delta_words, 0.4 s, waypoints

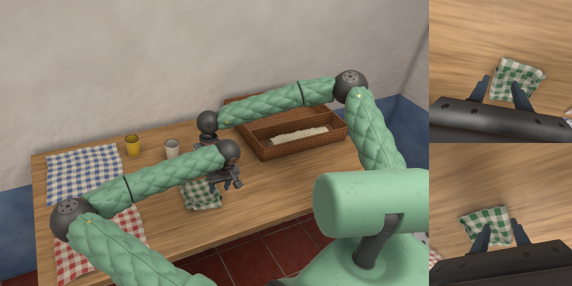R 12 952 1008, 3 98 -17, 94 3 35, 44. L 50 952 912, -9 98 16, -94 -3 -35, 48. Base. Camera 1019, 2 63 78, 100 -4 0

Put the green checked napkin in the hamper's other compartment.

R right 1 down 51 away 1 tipnear 1 cw 1 tipleft 2 L left 3 down 51 away 4 tipnear 1 cw 1 tipleft 2 B500500500
